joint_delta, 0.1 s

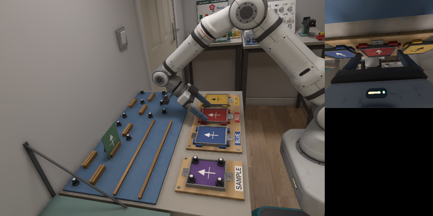R joints 12 36 95 -6 95 -7, 456 -111 40, -72 4 -69, -5 -100 -1, 107. Torso joints 415. Base. Camera 403 676 506, 25 -84 -48, -97 -21 -13

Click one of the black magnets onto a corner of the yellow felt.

R500497500500503500500 B500500500
